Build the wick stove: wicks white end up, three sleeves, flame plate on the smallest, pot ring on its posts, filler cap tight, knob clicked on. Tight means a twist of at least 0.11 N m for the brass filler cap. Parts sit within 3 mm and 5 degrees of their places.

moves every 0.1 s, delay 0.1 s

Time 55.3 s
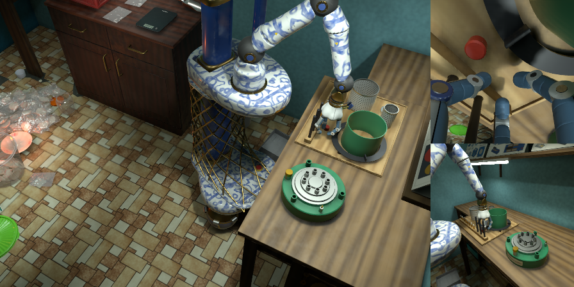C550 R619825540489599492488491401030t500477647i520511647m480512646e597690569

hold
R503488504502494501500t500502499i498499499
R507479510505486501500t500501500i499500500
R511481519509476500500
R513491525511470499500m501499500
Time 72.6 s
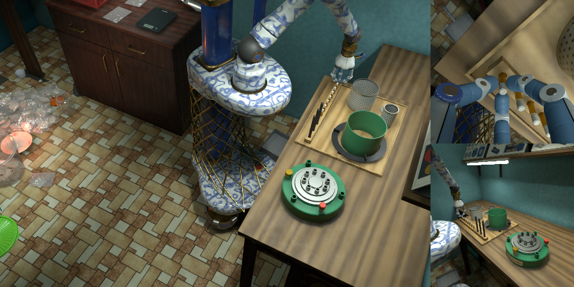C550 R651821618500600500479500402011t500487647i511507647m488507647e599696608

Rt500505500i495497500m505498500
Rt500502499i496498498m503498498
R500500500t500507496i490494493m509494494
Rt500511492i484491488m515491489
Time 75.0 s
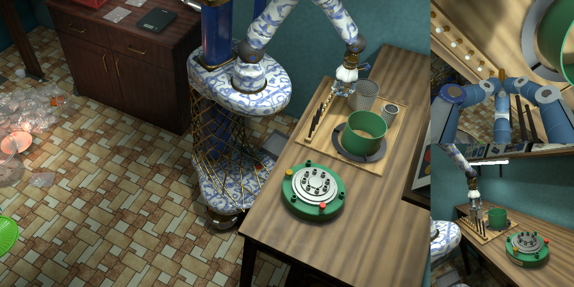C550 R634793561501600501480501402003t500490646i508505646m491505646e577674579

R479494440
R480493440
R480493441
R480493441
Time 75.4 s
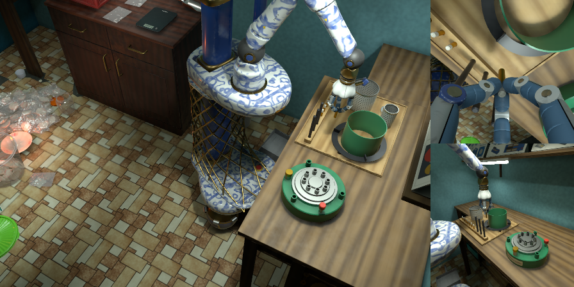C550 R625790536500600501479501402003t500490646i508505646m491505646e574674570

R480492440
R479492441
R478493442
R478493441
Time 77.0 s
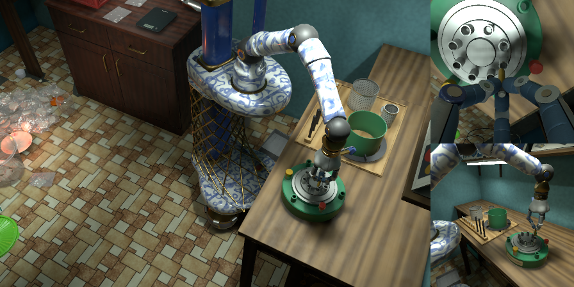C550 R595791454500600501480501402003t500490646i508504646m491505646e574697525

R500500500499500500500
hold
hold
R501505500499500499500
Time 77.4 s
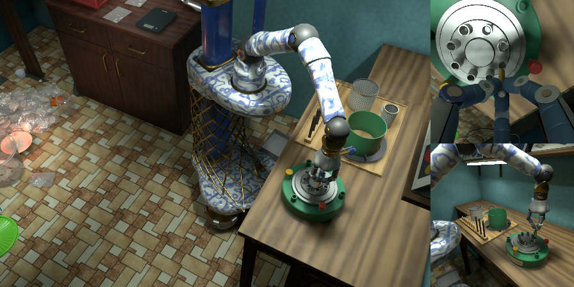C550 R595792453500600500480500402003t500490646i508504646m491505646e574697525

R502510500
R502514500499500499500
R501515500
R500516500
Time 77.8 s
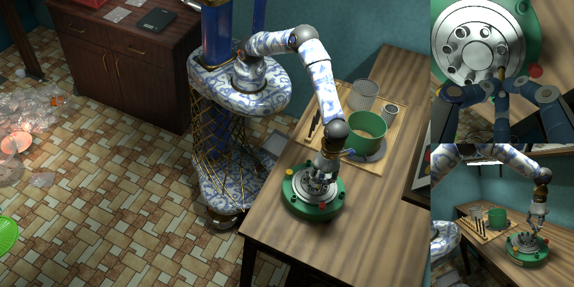C550 R596795453501600499480499402003t500490646i508504646m491505646e575698525

R500515500
R500509500
hold
hold
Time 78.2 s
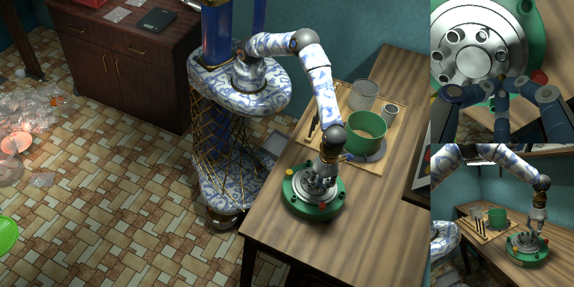C550 R596801453501600498480499402003t500490646i508504646m491505646e575700523

R500500500
Rt500509495i488493492m511494493
Rt500503499i496498498m504498498
Rt500499500i501500500m499500500
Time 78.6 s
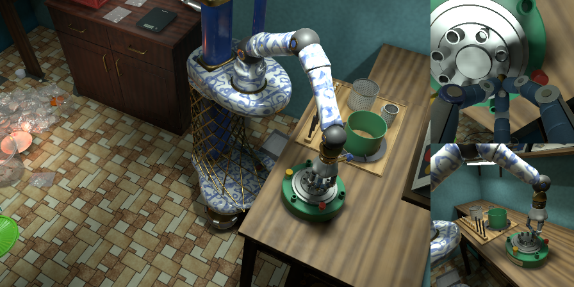C550 R596801453501600498480499402003t500490646i508504646m491505646e575700523

Rt500499500i501500500m499501500
Rt500498500i501501500m499501500
Rt500498500i502501500m498501500
Ri501501499
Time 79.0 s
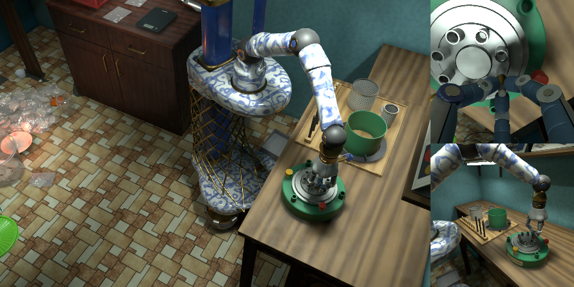C550 R596801453501600498480499402008t500487646i510506647m489506646e575700523

hold
R500498500t500498500i503502500m499501500
R500490500t500496500i504503500m497502500e502497504
R500481503
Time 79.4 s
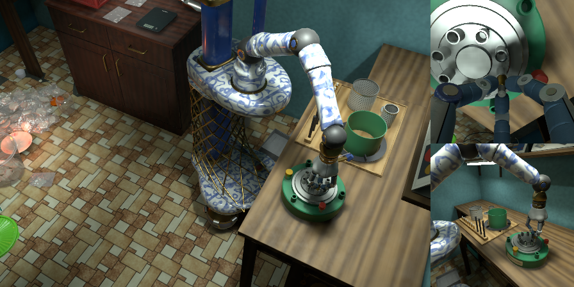C550 R596801453501600498480499402012t500486646i512507646m488507646e575700523

R505476517
R510476532
R515485547501500500500
R517495556
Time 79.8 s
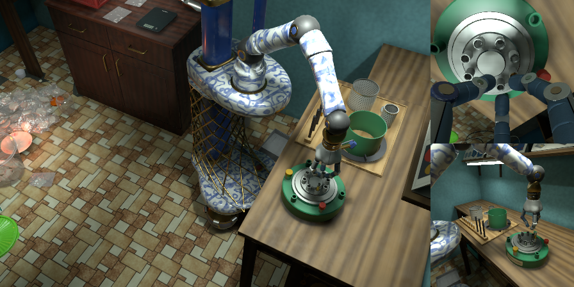C550 R598791462502600498479498402018t500483646i515509646m485508646e575692531

R518503560
R518506560
R518509560
R517511560501499501500
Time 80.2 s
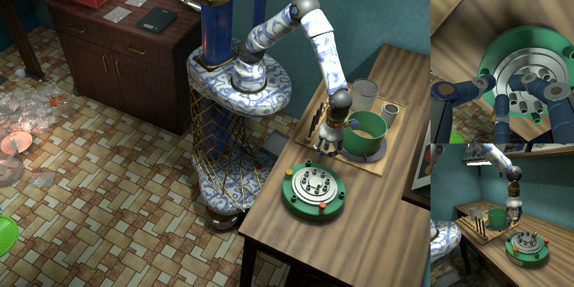C550 R606793488502600498479498402018t500483646i515509646m485509646e576682546

R518510560
R518509560
R519507560
R520504559
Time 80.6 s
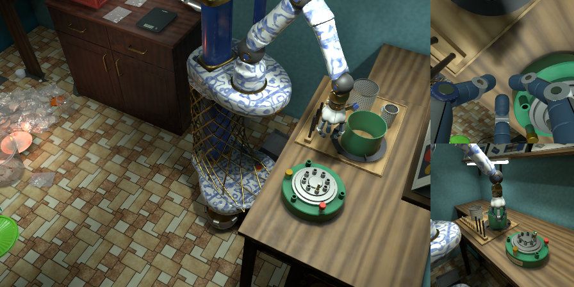C550 R613797513501600498480498402018t500483646i515509646m485509646e576677558

R521501559501499500500
R522500559
R522499559
R522499559
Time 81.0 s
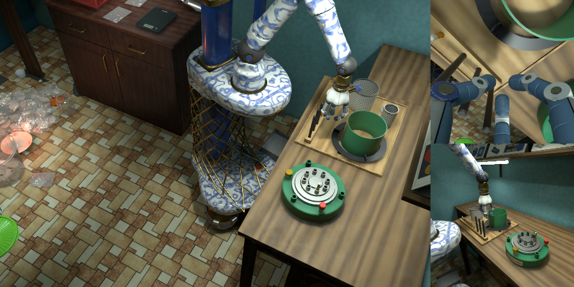C550 R622797538501600498481498402018t500483646i515509646m485509646e577675570

R522500559
R522502559502499500500
R521505559
R521508559
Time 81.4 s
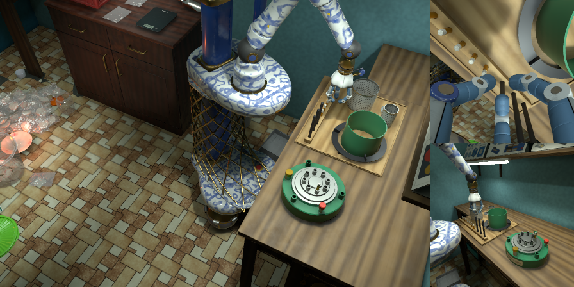C550 R632798564501600499482499402018t500483646i515509646m485509646e578675580

R520509559
R519510560
R518512559e515514531
R517515557501499500500
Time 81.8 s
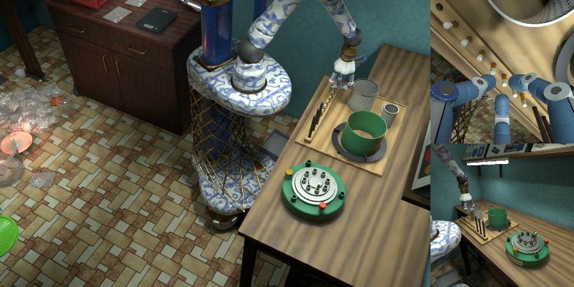C550 R640802589500600499482499402018t500483646i515509646m485509646e584679591

R515519550
R512521540
R507520525
R504517513
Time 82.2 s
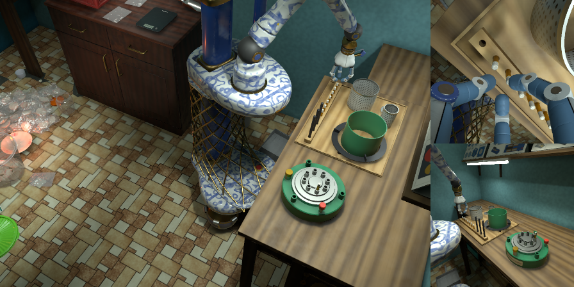C550 R646810609500600499483499401018t500483646i515509646m485509646e591686603

R501511504
hold
hold
R500499500
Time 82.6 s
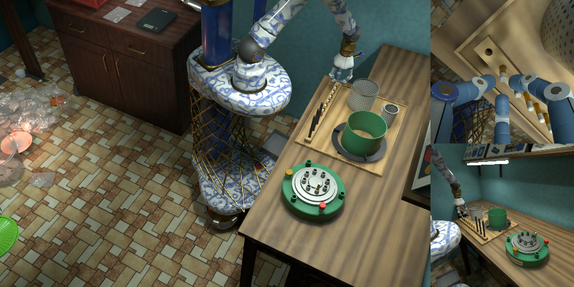C550 R646814610500600500483500401018t500483646i515509646m485509646e593689605

hold
hold
R500506499
R501512499
R501514500
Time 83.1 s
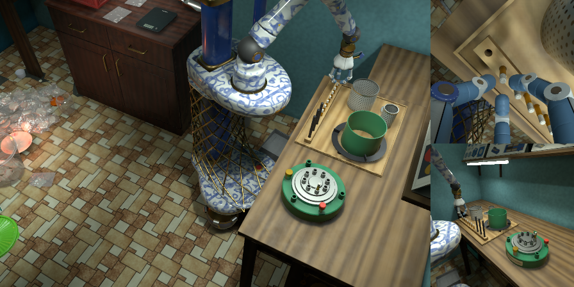C550 R646817610500600500483500401018t500483646i515509646m485509646e595691605

R500512500t500503500i498499500m502499500
R500508500t500505500i496498500m504498500
R500505500
R500503500t500505500i496497500m504498500
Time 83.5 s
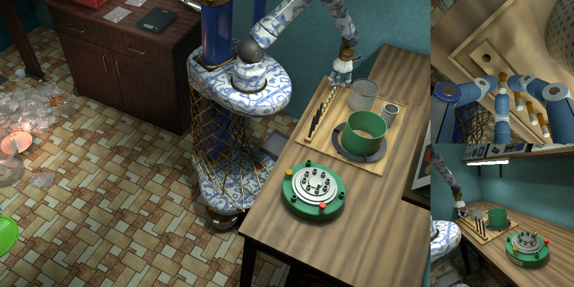C550 R647820610500600500483500401013t500486647i513508646m487507646e597693605

Rt500505500i496497500m504498500
Rt500505500i496497500m504498500
Rt500500499i500499500m502499500
Rt500504497i494496496m506496496
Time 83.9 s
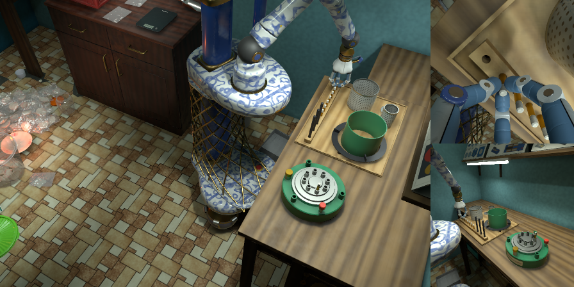C550 R647821610500600500483500401006t500490647i510506647m490506647e597693606

Rt500509494i488493492m512493492
Rt500513493i483491489m515491489
Ri484492490m514492491
R500499500
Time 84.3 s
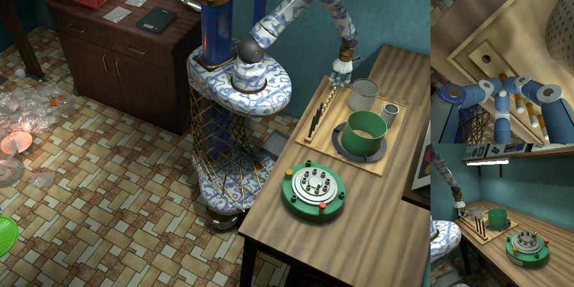C550 R647821610500600500483500401003t500491646i509505646m491505645e597693606

R500494500
R500488499
R499484499
R499480499
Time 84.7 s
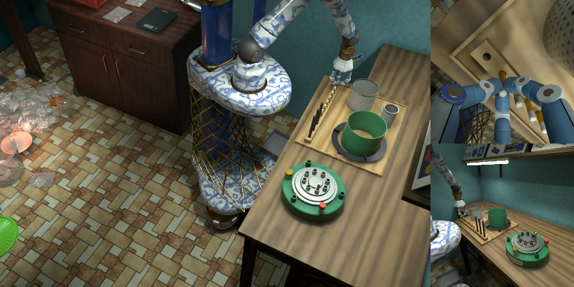C550 R647818610501600500483500401003t500491646i509505646m491505645e596692605

R498469493500501500500
R495458484500502501500
R489459468500504501500
R485468453499504500500
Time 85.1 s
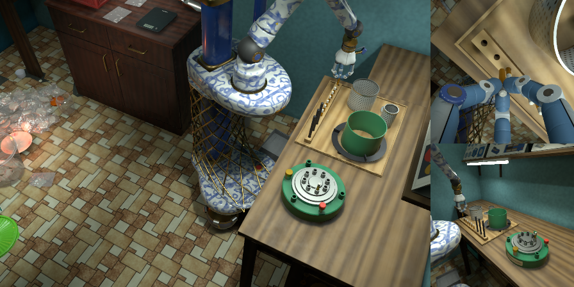C550 R645804606501600500481501402003t500491646i509505646m491505645e589684602

R481478444499504500500
R479485441500505501500
R478490440500505501500
R477492439499505501500
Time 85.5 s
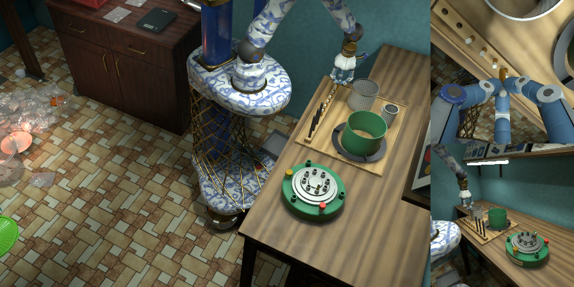C550 R637795582501600501474501403003t500491646i509505646m491505645e579676591

R476492439499505501500
R475493440499504500500
R475494440499504500500
R475495440499505501500
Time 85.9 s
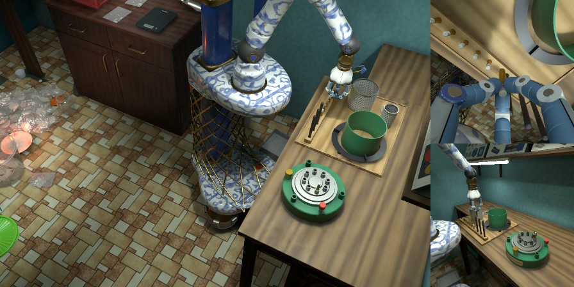C550 R627792557501600500468501405003t500491646i509505646m491505645e573672581

R476496440500505501500
R477497439500504500500
R477497439499504500500
R476497440499505500500m513491491
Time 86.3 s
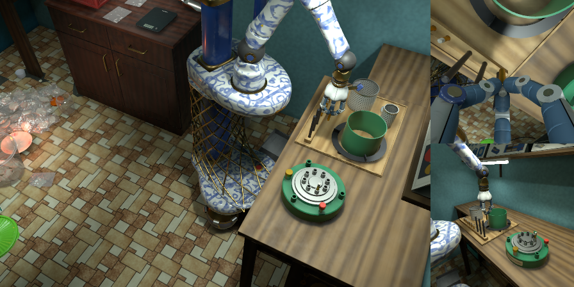C550 R617790531501600501462501408003t500491646i509505646m491505645e571672572

R477495440499505500500
R477493440499504501500
R476492440499504501500
R476492441499505500500
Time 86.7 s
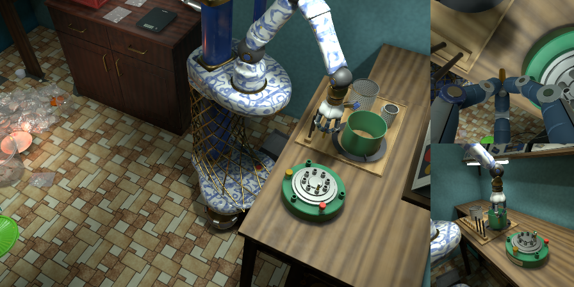C550 R607788506501600500456501410003t500491646i509505646m491505645e573674562

R476493440499505500500
R476495440499504500500
R476497440499504500500
R476500442499505500500
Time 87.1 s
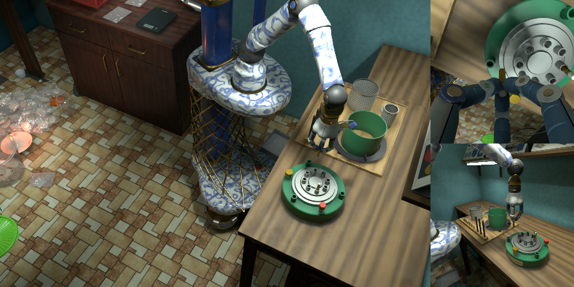C550 R597785480501600500450501413003t500491646i509505646m491505645e575680549

R478505447499504500500
R482511456499503500500
R489515471499502500500
R495515485
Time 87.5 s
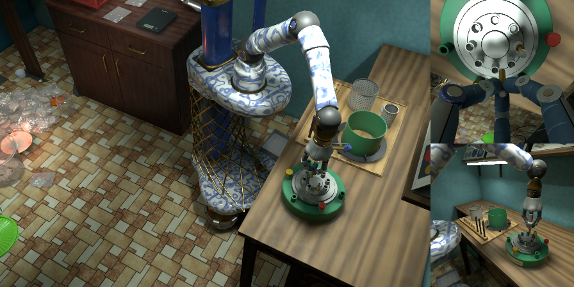C550 R588788459500600501445500416003t500491646i509505646m491505645e575690533

R499509495
hold
hold
R500500500
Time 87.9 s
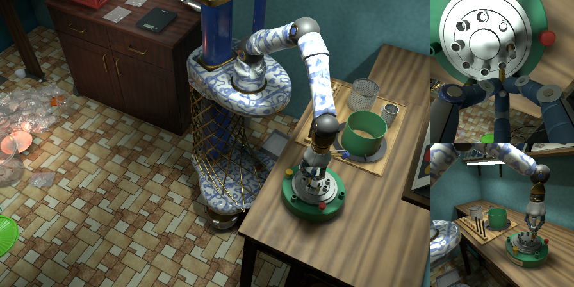C550 R587792457500600500445500417003t500491646i509505646m491505645e575693529

hold
hold
R501504501499500499500
R502509501
R501513500499500499500
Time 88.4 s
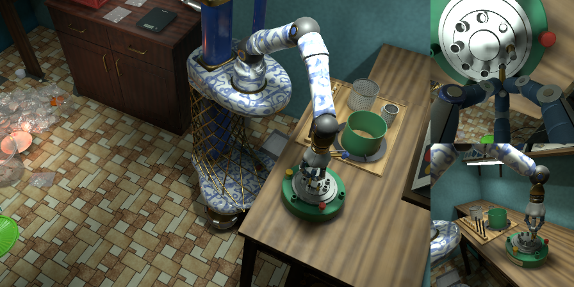C550 R588793457501600499445500417003t500491646i509505646m491505645e575693529

R500516499e505507497
R500517500
R501515500
R501509500
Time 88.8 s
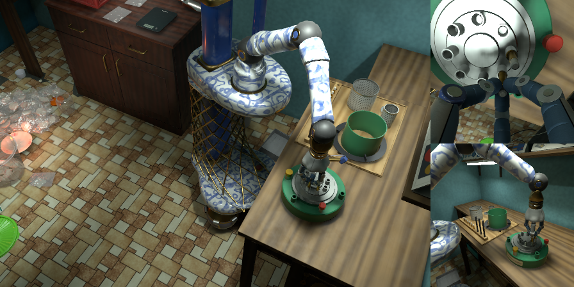C550 R588800457502600499445500417003t500491646i509505646m491505645e577696528

hold
hold
hold
hold
Rt500508496i488493493m510493494
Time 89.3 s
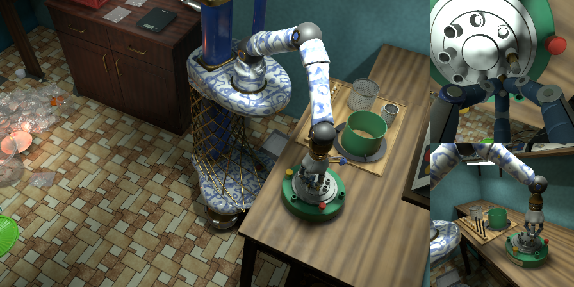C550 R588801457502600498445500417003t500491646i509505646m491505645e577697527

Rt500503499i496498498m504498498
Rt500499500i501500500m499500500
Rt500499500i501501500m499501500
Rt500498500i501501500m499501500
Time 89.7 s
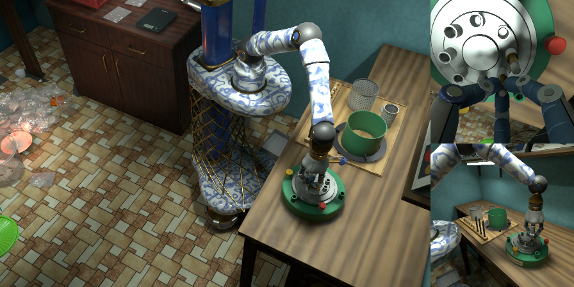C550 R588801457502600498445499417006t500489646i510506646m490506646e577697527

Rt500499499i501501499
Rm499500499
Rm499500500
R499498500t500498500i502501500m498501500
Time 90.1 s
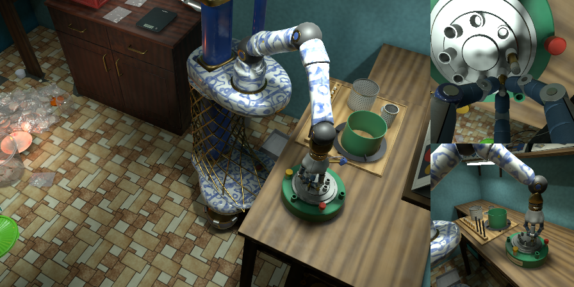C550 R588801457502600498445500417009t500488645i511506645m489506645e577697527

R499490500t500496501i503502501m497502501
R501481503t500496501i503502501
R507475516500499500500t500497501m498502501
R514474531500498500500i502501500m498501500
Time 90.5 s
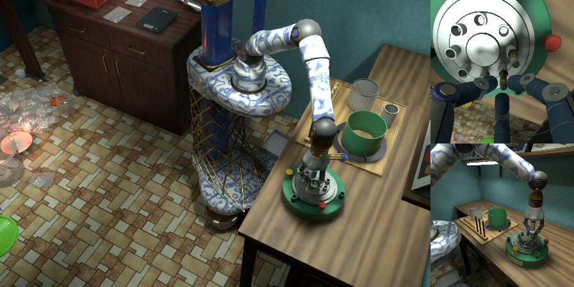C550 R588796458502600498445499416015t500485646i514508646m487508646e577695529

R520481546500497500500t500498500
R524490555501496500500t500499500i501500500
R525498559501496501500
R526504560501496501500
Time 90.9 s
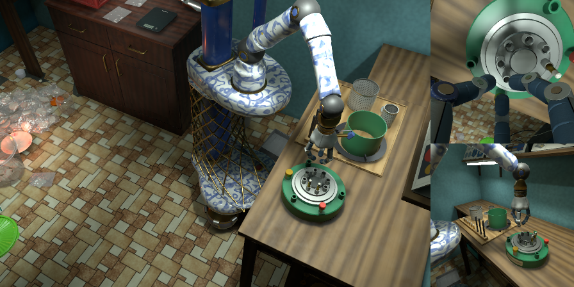C550 R597789478502600498449499414018t500483646i515509646m485508646e576684543

R527508559501496501500
R527510559501496501500
R526510559501496500500
R526509558501496500500
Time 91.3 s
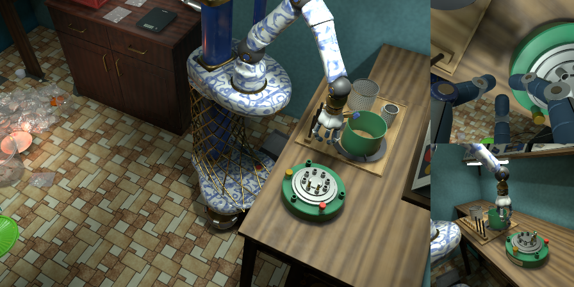C550 R608793503501600498454499411018t500483646i515508646m485508646e577678557

R526508558501496500500
R527506559501495500500
R526504560501495500500
R526503560501496500500
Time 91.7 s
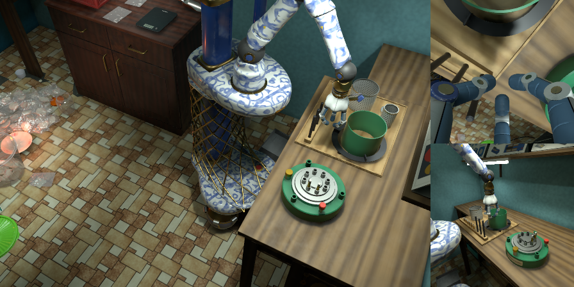C550 R619796528501600498460499408018t500483646i515508646m485508646e577675568

R524504560501496501500
R522505560501496501500
R520506561501496500500
R519508561501496499500e507504526
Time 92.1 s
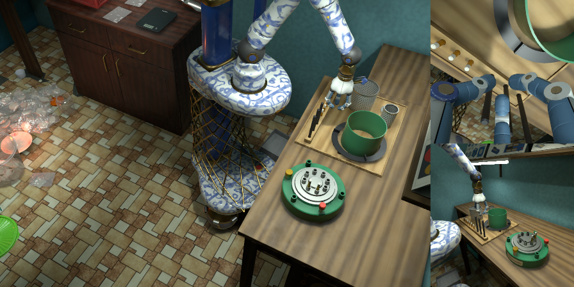C550 R629798554500600499466499406018t500483646i515508646m485508646e579675579

R518510562501495500500e509507527
R517511562501495500500e510508527
R515512562501496500500e510510526
R514514560501496500500e511512526
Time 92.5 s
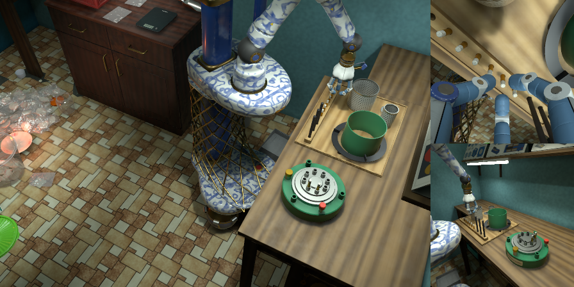C550 R637802580500600499472499404018t500483646i515508646m485508646e583678591

R513519553501496500500
R511522543501497499500
R506521528
R503518513
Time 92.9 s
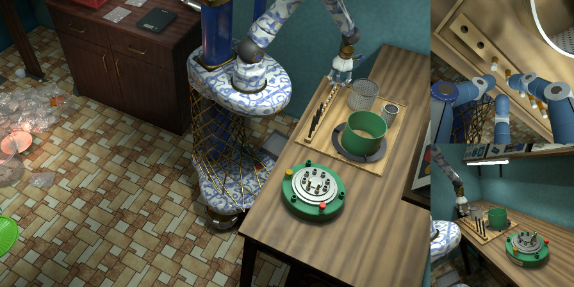C550 R642810601500600499477499403018t500483646i515508646m485508646e589684601

R501510504501500500500
R501503501
hold
hold
hold
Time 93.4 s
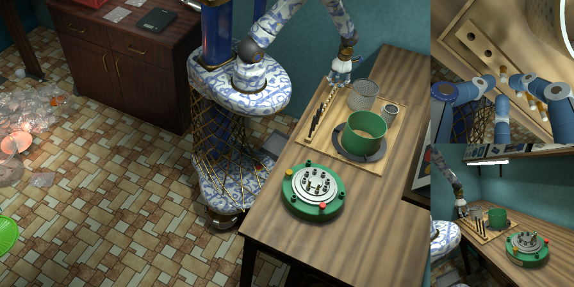C550 R642814603500600500477500403018t500483646i515508646m485508646e592687603

hold
hold
R500500499
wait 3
R500506500
R500512500
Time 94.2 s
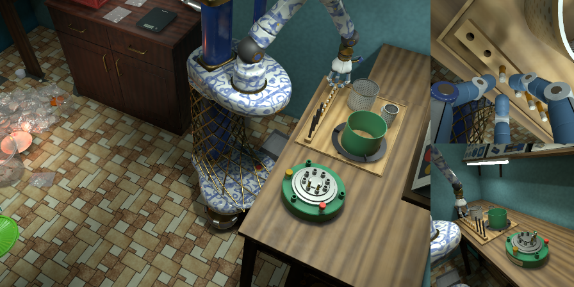C550 R642814603500600500477500403018t500483646i515508646m485508646e592687603

R500513499
R500512500t500502500i498499500m502499500
R500509500t500505500i496498500m504498500
R500505500
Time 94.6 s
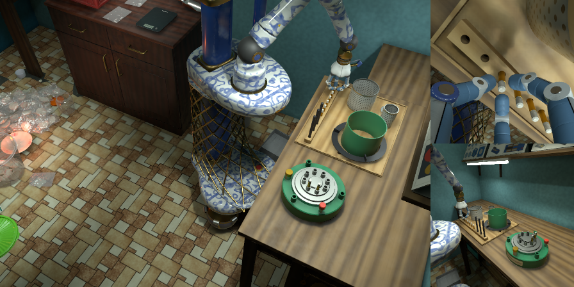C550 R642820603500600500477500403017t500484646i515508646m486508646e595690604

R500502500t500505500i496498500m504498500
Rt500505500i496498500m504498500
R500500500t500505500i496498500m504498500
Rt500503500i496498500m504498500
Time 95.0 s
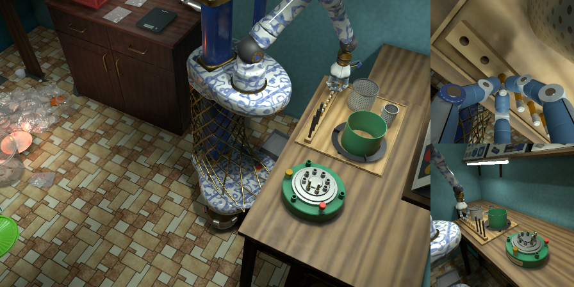C550 R643821603500600500477500403007t500490647i510506647m490506647e596691604

Rt500504498i495497497m505497497
Rt500508494i489493492m511493492
Rt500512492i484490488m516490488
Ri485491490m515491490
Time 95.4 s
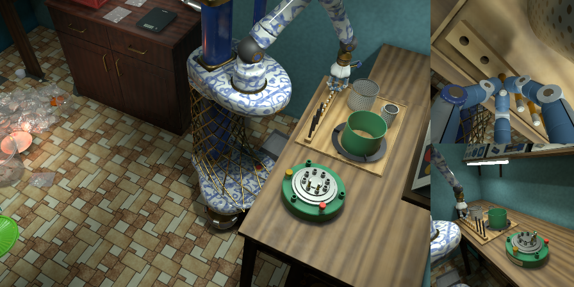C550 R643821603500600500477500403004t500491646i509505646m491505646e596691604

R500499500i485492491m514492491
R500494500
R500488500
R499484500
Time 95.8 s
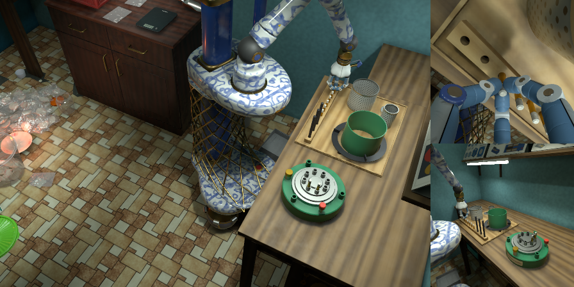C550 R643819603500600500477500403003t500491646i509505646m491505646e595691604

R499481499
R499469492500498500500
R498458482500496500500
R494460465500495500500
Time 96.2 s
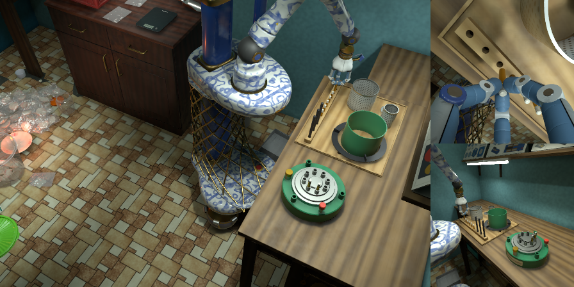C550 R642808601501600500479500402003t500491646i509505646m491505646e590685602

R491469449499493501500
R489480440499493501500
R487488437500493501500
R484492436500492500500
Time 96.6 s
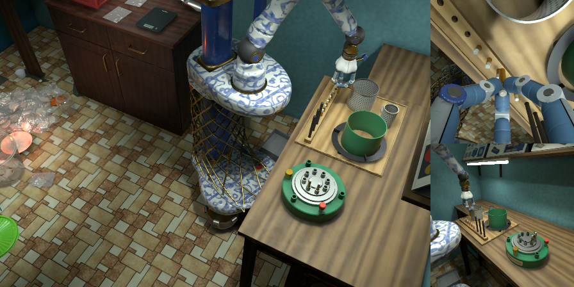C550 R638797580501600500488500401003t500491646i509505646m491505646e581677591

R482493437499492500500
R481493438499493500500
R480493438499493501500
R480492437499493501500
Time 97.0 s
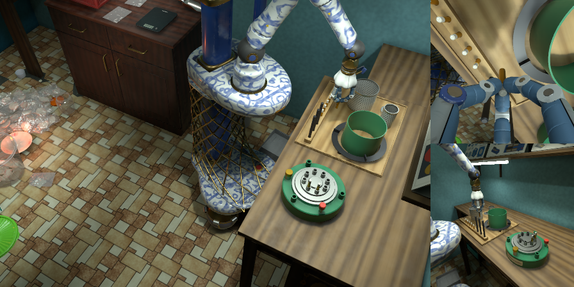C550 R631794553501600500499500400003t500491646i509505646m491505646e578674579

R481492437499493500500
R482492438500493500500
R483491438500492500500
R482491438499492500500
